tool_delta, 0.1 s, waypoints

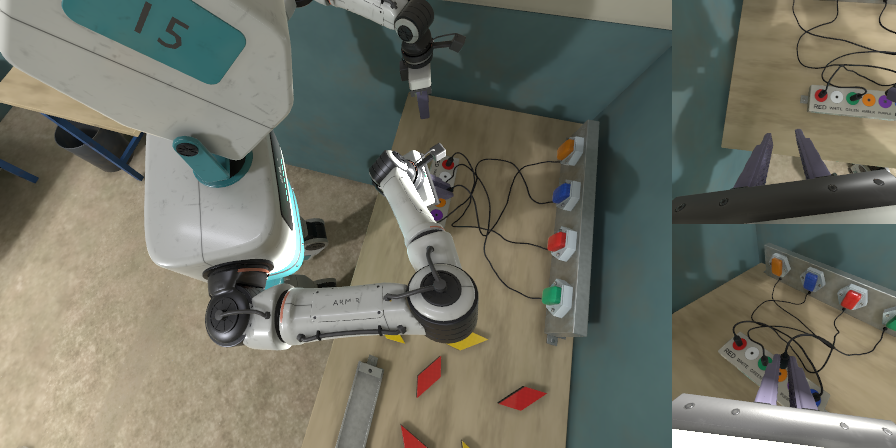R 226 744 354, 64 75 15, 19 4 -98, 14. L 187 706 595, 25 97 -1, -6 0 -100, 40. Base. Camera 861, -8 94 34, 100 8 0

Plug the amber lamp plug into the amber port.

R485497514502516496486 L500500500500501500500 B500500500
